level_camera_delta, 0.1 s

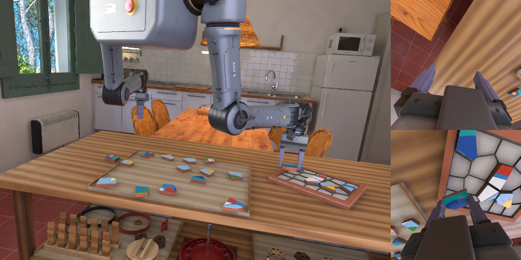R 392 350 1007, -1 100 0, 95 1 -32, 57. L -283 290 1484, 0 100 0, 26 0 -97, 94. Base. Camera 423, 2 23 97, 100 -7 0

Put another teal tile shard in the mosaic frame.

R543500509500519499497 L500500500 B500500500
